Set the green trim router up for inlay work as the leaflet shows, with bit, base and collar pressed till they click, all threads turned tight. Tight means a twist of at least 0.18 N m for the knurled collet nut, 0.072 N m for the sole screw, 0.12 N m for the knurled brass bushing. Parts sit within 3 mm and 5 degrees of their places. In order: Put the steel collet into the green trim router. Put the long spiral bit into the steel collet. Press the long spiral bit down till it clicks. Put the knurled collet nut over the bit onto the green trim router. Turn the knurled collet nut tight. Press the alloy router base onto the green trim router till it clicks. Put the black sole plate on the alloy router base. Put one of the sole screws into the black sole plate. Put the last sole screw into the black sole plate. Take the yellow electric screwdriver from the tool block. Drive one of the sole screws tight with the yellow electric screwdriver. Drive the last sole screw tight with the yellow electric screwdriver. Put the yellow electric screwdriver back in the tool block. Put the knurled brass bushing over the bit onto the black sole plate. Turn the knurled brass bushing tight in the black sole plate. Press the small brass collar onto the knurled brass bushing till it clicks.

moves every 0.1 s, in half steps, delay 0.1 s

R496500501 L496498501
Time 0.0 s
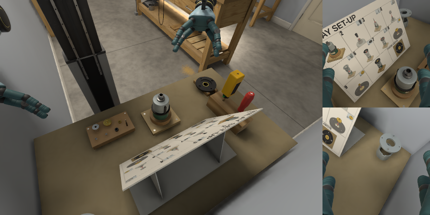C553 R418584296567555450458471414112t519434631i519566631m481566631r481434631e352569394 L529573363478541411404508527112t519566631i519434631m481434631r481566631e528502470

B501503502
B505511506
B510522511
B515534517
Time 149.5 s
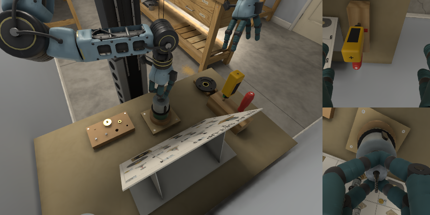C553 R502613350500600500565500576000t520500627i519505631m481503629r481496630e428551334 L575581388517595475583500556112t519566631i519434631m481434631r481566631e589525475

R497500503498642501500
R499498503498642501500
R499498503500642500500
R499500503499642498500
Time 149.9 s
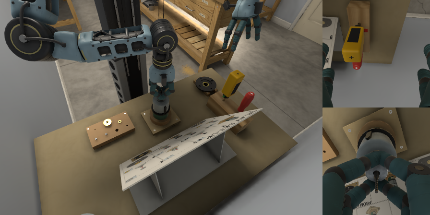C553 R502613350499600500600501503000t520501627i519505631m481503629r481497630e427556340 L575581388517595475583500556112t519566631i519434631m481434631r481566631e589525475

R497500503499642498500
R499498503498642501500e501530551
R499498503498642501500
R498498501498642501500
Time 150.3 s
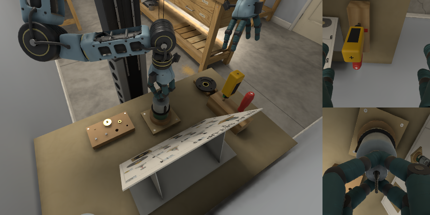C553 R502613350500600500570500429000t520501627i519505631m481503629r481496630e426562348 L575581388517595475583500556112t519566631i519434631m481434631r481566631e589525475

R498500501500642500500
R498500501500642500500i500465472
R498500501498642501500
R498500501498642501500
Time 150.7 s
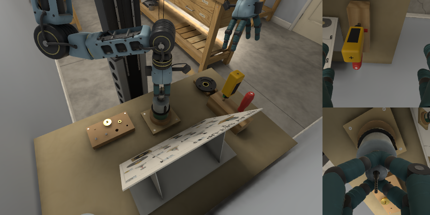C553 R502613350500600501496501400000t520501627i519506631m481503629r481496630e427567359 L575581388517595475583500556112t519566631i519434631m481434631r481566631e589525474

R498500501498642501500e524522581
R498500501498642501500
R498498501498642501500
R498498501498618501500
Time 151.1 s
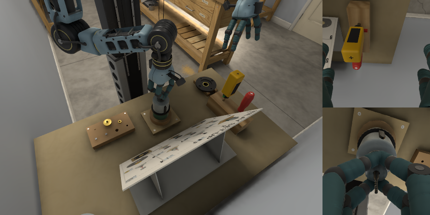C553 R502613350500600500424500435000t520501626i519506631m481503629r481496630e430571373 L575581388517595475583500556112t519566631i519434631m481434631r481566631e589525474

R496500501500574500500
hold
hold
hold
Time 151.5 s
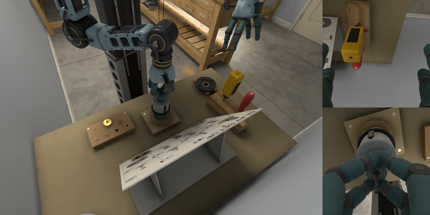C553 R502613350500600500404500473000t520501626i519506631m481503629r481496631e434572383 L576581388517595475583500556112t519566631i519434631m481434631r481566631e589525474

hold
Rt499513492i500468476m500472480r500531477
Rt499502498i500482488m500487491r500516489
Rt499489503i500501497m500505500r500497498
R498498501t499484504i500510500m500513502r500490500
